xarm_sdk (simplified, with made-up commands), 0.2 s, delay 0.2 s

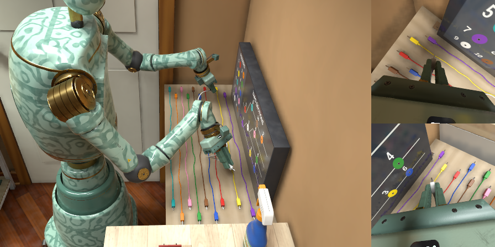R 543 -209 97, 43 -49 -76, -74 -68 1, 11. L 575 274 72, 45 15 -88, 33 -94 0, 11. Base. Camera 257 -1037 1026, 11 74 -66, 99 -12 4
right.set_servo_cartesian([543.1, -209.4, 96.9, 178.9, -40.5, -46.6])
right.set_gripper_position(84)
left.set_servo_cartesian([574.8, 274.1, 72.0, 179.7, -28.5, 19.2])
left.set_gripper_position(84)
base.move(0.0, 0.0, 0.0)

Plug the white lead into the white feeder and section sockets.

right.set_servo_cartesian([561.1, -124.5, 116.2, 181.6, -42.4, -22.0])
right.set_gripper_position(0)
left.set_servo_cartesian([589.9, 246.1, 66.9, 177.7, -39.4, 0.9])
left.set_gripper_position(2)
base.move(-0.1, -0.2, 0.0)
